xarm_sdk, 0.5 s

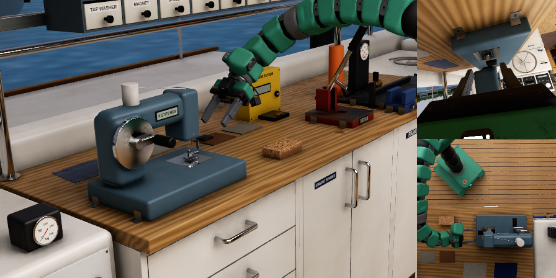R 687 -314 1031, 55 55 -63, -71 70 0, 59. Camera 782 1324 1471, -4 -96 -29, -100 6 -5
arm.set_servo_cartesian([687.5, -314.4, 1031.0, -179.6, 50.8, -134.5])
arm.set_gripper_position(456)

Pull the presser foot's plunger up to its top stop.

arm.set_servo_cartesian([697.0, -295.4, 1021.1, -179.7, 50.8, -135.0])
arm.set_gripper_position(340)
